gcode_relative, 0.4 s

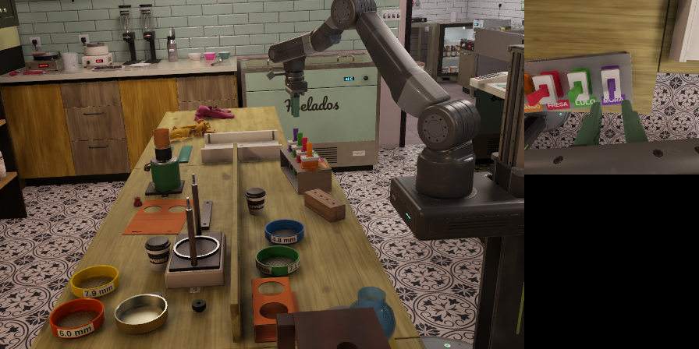R 395 -584 226, 0 -1 -100, 12 -99 1, 24. Base. Camera 589 1260 657, -3 -94 -34, -100 5 -4

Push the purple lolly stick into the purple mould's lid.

G91 G1 X0.7 Y-0.3 Z14.6
